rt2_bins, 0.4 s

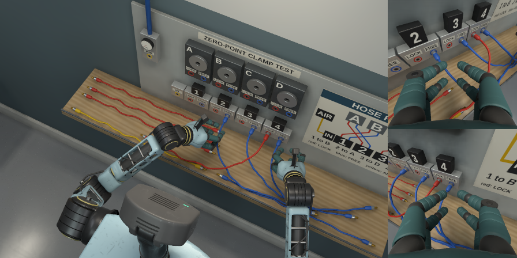R 590 -173 173, 77 35 -53, 41 -91 0, 17, tips 19 -17 131, 19 16 131, -19 17 131, -19 -17 131. L 579 70 152, 69 -46 -56, -56 -83 -1, 17, tips 19 16 131, 19 -17 131, -19 -17 131, -19 17 131. Base. Camera -239 -220 1559, 48 22 -85, 44 -90 2

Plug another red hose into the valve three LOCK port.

0 128 129 128 128 128 128 217 128 128 128 128 128 128 128 128 128 128 128 128 111 177 95 114 115 79 217 128 128 128 128 128 128 128 128 128 128 128 128 128 128 128
